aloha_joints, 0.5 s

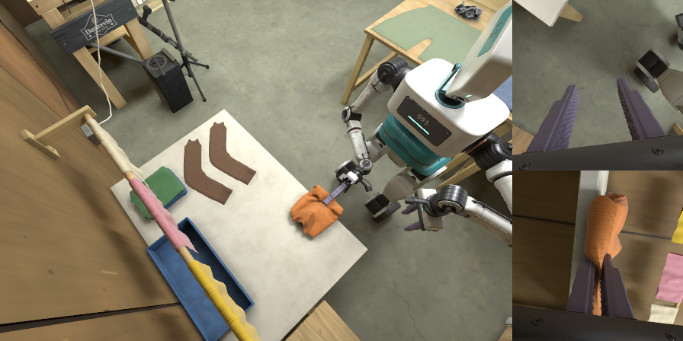R joints 10 12 -60 100 -68 -54 173, 519 6 13, 99 13 -6, 6 0 100, 8. L joints 100 59 -81 120 104 -103 25, 373 248 172, 0 0 -100, -60 -80 0, 52. Torso joints 281. Base. Camera 946 165 1152, -20 -37 -91, -84 54 -4
[1.743, 1.035, -1.407, 2.089, 1.811, -1.795, 0.440, 0.40, 0.170, 0.205, -1.044, 1.740, -1.192, -0.934, 3.012, 0.06, 0.281, 0.000, 0.000, 0.000]

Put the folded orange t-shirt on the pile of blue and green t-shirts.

[1.741, 1.035, -1.408, 2.090, 1.809, -1.793, 0.440, 0.40, 0.122, 0.184, -0.995, 1.731, -1.243, -0.881, 3.010, 0.04, 0.282, 0.000, 0.000, 0.000]
